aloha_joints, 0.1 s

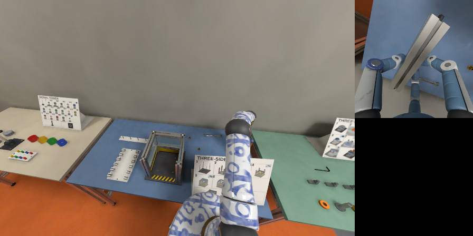R joints 1 66 -35 62 37 62 -127, 635 -186 117, 1 0 -100, -1 100 0, 28, tips 0 -27 147, 15 13 144, -15 13 144. Torso joints 582. Base. Camera 23 164 853, 73 12 -67, 16 -99 0
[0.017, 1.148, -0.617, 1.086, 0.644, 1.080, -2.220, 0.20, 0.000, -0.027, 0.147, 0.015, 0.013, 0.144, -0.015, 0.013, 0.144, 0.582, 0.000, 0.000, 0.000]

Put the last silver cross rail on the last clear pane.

[-0.094, 1.064, -0.643, 1.171, 0.621, 1.106, -2.155, 0.10, 0.000, -0.014, 0.142, 0.010, 0.005, 0.141, -0.010, 0.005, 0.141, 0.582, 0.000, 0.000, 0.000]
